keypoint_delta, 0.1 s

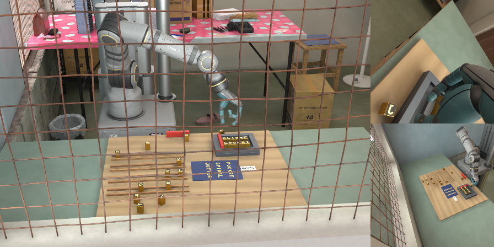R 138 664 1319, -18 97 -15, 98 17 -6, 13, tips 13 21 104, 13 58 105, 6 36 62. Base. Camera 743, 0 45 89, 100 1 0

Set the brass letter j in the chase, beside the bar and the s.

R472504498536510514526502534t500500500i500499500m500500500 B500500500
